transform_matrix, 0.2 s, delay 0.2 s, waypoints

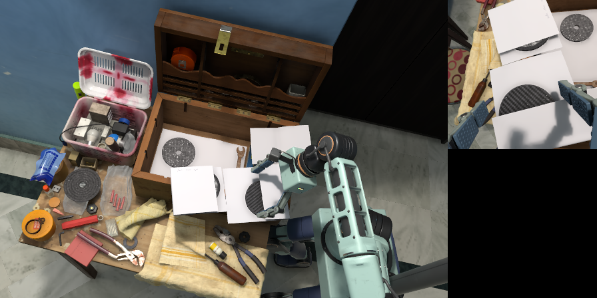R 321 -92 215, 45 4 -89, 6 -100 -2, 117. Camera 538 290 1240, -11 -44 -89, -99 2 11
matrix: 0.891 0.063 0.449 0.321 0.048 -0.998 0.045 -0.092 0.451 -0.019 -0.892 0.215; gripper: 0.117

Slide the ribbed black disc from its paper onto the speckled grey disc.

matrix: 0.891 0.058 0.450 0.318 0.043 -0.998 0.043 -0.091 0.452 -0.019 -0.892 0.181
